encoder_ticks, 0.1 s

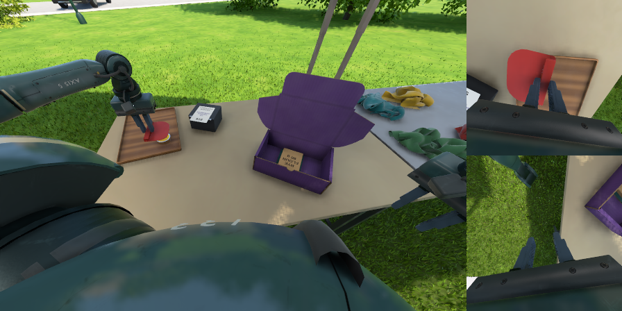R joints 100 62 -91 126 -81 94 -76, 358 -234 163, 0 0 -100, 65 76 0, 36. L joints 70 91 -70 102 -90 89 -134, 364 507 112, 1 1 -100, -58 81 1, 17. Torso joints 325. Base. Head 26 49. Camera 100 34 470, 59 29 -75, 44 -90 0
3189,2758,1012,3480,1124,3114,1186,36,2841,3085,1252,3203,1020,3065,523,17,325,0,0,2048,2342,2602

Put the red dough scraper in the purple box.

3189,2758,1012,3480,1124,3114,1186,36,2842,3019,1271,3247,1011,3091,583,11,325,0,0,2048,2342,2602
